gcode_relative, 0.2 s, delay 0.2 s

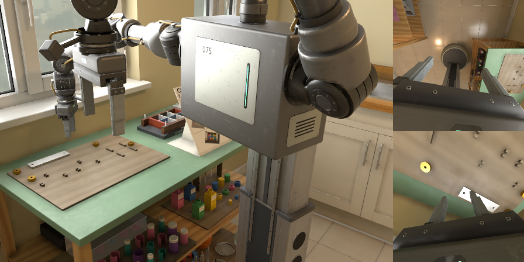R 255 -751 109, 0 0 -100, 60 80 0, 50. L 456 34 452, 0 0 -100, 0 -100 0, 110. Base. Camera 717 633 693, -58 -72 -38, -79 62 2

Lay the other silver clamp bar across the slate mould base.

T1 G91 G1 X13.7 Y0.2 Z-4.6 A0.0 B0.0 C6.9 S50.3
